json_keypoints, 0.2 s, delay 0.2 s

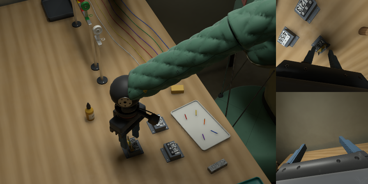R 816 41 379, 93 35 -7, 34 -93 -14, 110. L 737 486 56, 0 0 -100, 80 60 0, 43. Camera 859 1313 1114, -13 -69 -72, -97 22 -4
{"right": {"points": [704.5, -1.8, 388.0, 794.3, 101.0, 388.5, 838.6, -19.8, 370.2]}, "left": {"points": [737.0, 486.0, 175.9, 762.7, 505.5, 56.1, 712.1, 467.3, 55.8]}}

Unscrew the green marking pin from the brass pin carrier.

{"right": {"points": [704.4, -0.8, 388.0, 794.2, 102.0, 388.6, 838.5, -18.8, 370.3]}, "left": {"points": [737.6, 487.3, 171.0, 768.6, 479.3, 51.0, 706.8, 494.7, 50.9]}}
